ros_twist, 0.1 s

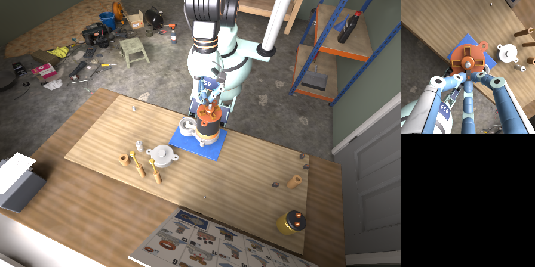R 369 83 1010, 14 12 -98, 25 -97 -8, 4, tips 0 -11 146, 10 7 146, -6 3 144. Base. Camera 782 206 1438, -54 -17 -82, -36 93 4

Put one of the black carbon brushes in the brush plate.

twist: {linear: {x: 0.000, y: 0.000, z: -0.011}, angular: {x: 0.00, y: 0.00, z: 0.00}}
gripper: {position: 0.000}
thumb: {thumb_x: 0.000, thumb_y: 0.000, thumb_z: 0.000}
index: {index_x: 0.000, index_y: 0.000, index_z: 0.000}
middle: {middle_x: 0.000, middle_y: 0.000, middle_z: 0.000}
cmd_vel: {linear: {x: 0.000, y: 0.000}, angular: {z: 0.00}}
